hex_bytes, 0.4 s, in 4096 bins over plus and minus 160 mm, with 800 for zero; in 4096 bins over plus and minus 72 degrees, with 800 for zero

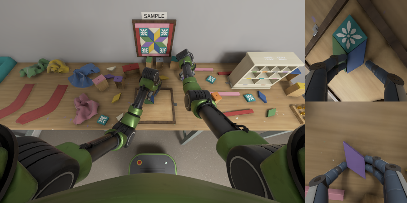R 269 729 636, 0 100 -1, -98 0 -21, 39, tips 0 -29 145, 12 27 147, -12 27 147. L -3 715 452, -18 97 -18, 69 26 68, 44, tips 0 31 145, 12 -30 147, -12 -30 147. Base. Head 0 60. Camera 747, 0 87 50, 100 0 0

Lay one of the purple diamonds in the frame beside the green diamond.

800800800800800800D2C8008737DC8007C97E98007CA7E98008008008008008009C38008008008007F38008007F3800800800800800800
